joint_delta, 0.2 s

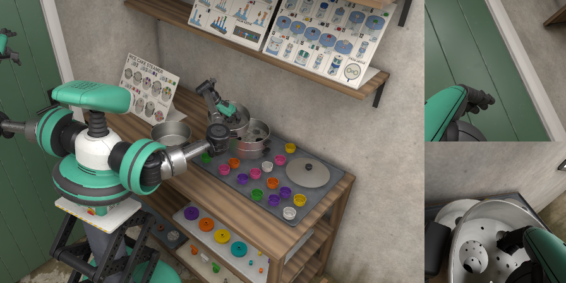R joints 97 30 -83 75 -131 107 -70, 639 -231 970, 8 0 -100, 30 -95 2, 44, tips 15 18 123, 23 80 125, 7 75 124, -10 43 56, -22 42 51. L joints 126 109 -16 124 82 -107 36, 150 471 1382, 72 30 -62, -44 -49 -75, 96, tips 15 12 123, 21 -106 124, 4 -106 125, -13 -107 122, -28 -104 102. Torso joints 217. Base. Camera -699 -896 2052, 68 38 -63, 49 -87 0

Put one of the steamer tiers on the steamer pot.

R538484453509575546632485t502526494i500483498m499486496r500500500l501499501 L498498504498499499499500 T499 B500500500
